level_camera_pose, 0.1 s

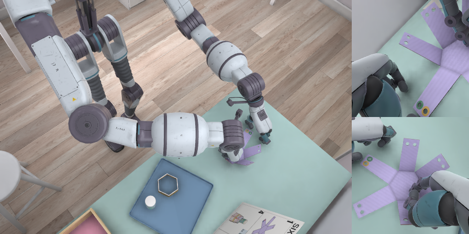R 233 1075 439, -40 82 40, 72 55 -42, 0, tips 44 96 117, 40 136 150, 7 50 80. L 421 1131 530, 14 99 1, -52 6 85, 29, tips 24 -24 133, 25 -92 135, 9 -54 93. Base. Camera 1932, 5 88 47, 100 -6 0
R558769360460582540572555458000t500500500i500500500m500500500 L605783383514599501448506585029t500500500i500500500m500500500 B500500500

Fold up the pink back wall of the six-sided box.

R558770360458581541571557458000t500501500i502509496 L606783382514599501448506585029m500500499
